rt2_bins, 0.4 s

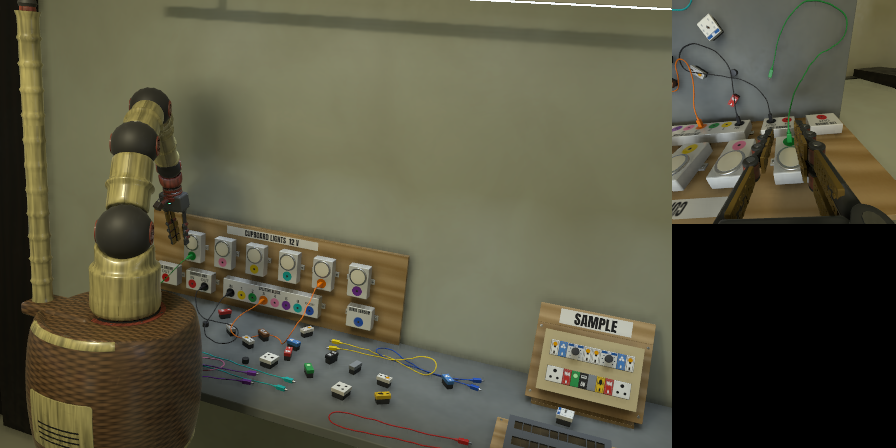R 727 319 272, 25 -1 -97, 5 100 0, 33. Base. Camera -1093 -902 968, 91 32 -27, 35 -93 8

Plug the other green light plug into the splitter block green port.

0 88 116 56 127 129 88 192 128 128 128
